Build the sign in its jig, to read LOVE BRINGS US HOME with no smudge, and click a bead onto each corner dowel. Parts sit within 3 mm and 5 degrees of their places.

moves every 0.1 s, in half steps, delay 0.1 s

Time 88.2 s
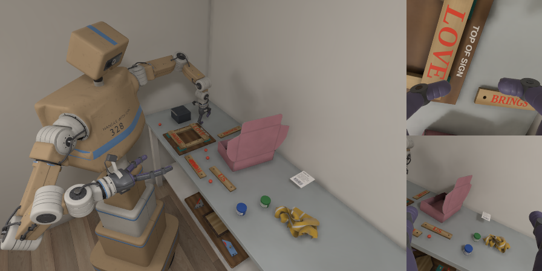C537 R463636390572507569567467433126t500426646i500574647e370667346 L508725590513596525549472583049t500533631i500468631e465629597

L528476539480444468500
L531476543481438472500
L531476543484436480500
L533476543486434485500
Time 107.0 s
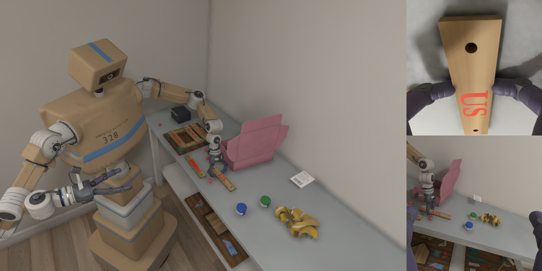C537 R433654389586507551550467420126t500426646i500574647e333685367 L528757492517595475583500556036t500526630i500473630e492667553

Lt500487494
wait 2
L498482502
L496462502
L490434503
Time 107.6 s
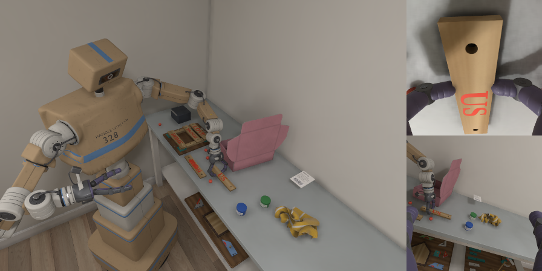C537 R433654389586507551550467420126t500426646i500574647e333685367 L528755492517595475583500556036t500526630i500473629e492666554

L481410506
L463400508
L445406512
L423424516
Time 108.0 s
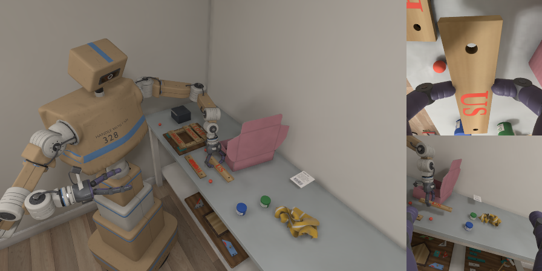C537 R433654389586507551550467420126t500426646i500574647e333685367 L522737493518595474583500556036t500526630i500473629e493658560

L410446520e497468528
L400466523e498456522
L392480528e500458518
L394488540e498466518
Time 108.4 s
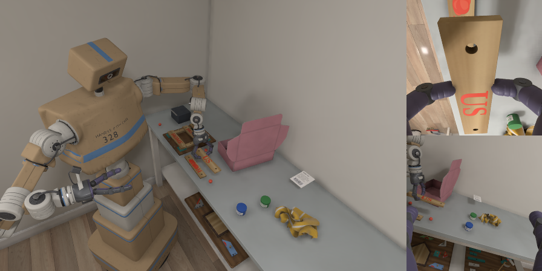C537 R433654389586507551550467420126t500426646i500574647e333685367 L502726497518595474583499556036t500526630i500473629e493650566

Re500498500 L403490553e493474525
L431492566e484476542
L458496573e478482559
L480498559
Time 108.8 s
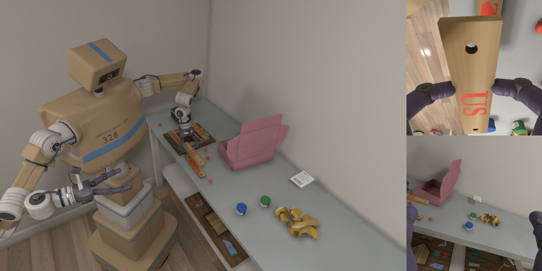C537 R433654389586507551550467420126t500426646i500574647e333685367 L485725509518595474583499556036t500526630i500473629e491644572

L494500537
L498498518
L499498506
hold
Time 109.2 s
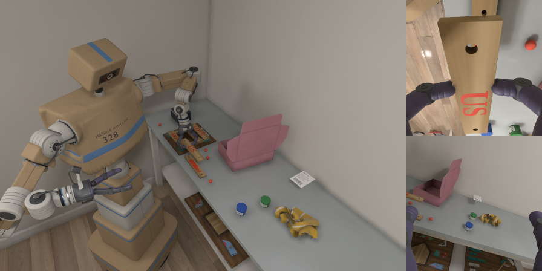C537 R433654389586507551550467420126t500426646i500574647e333685367 L484725516517595474583500556036t500526630i500473629e487643582

hold
B500500501
B502496508
B504489522
B507481538
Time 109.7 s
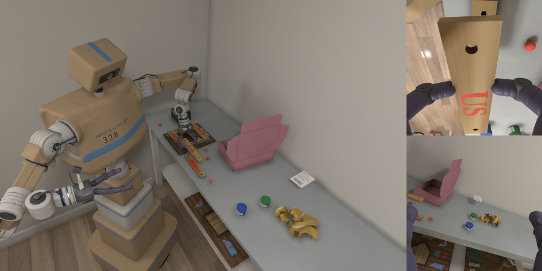C537 R434654389585507552551467421126t500426646i500574647e334685366 L483725516517595475583500556036t500526630i500473629e486643582

B510475551
B513470560
B515467567
B515466571
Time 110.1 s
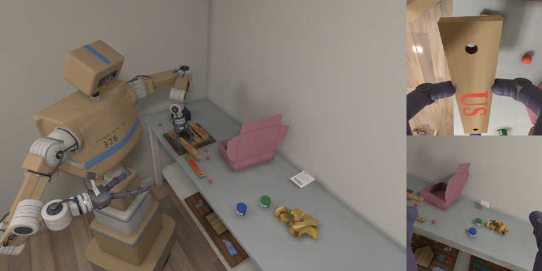C537 R447654386577507564562467429126t500426646i500574647e352685349 L478725519521595477574500568036t500526630i500473629e471643585

B514467569
B513470562
B511473554
B508480541
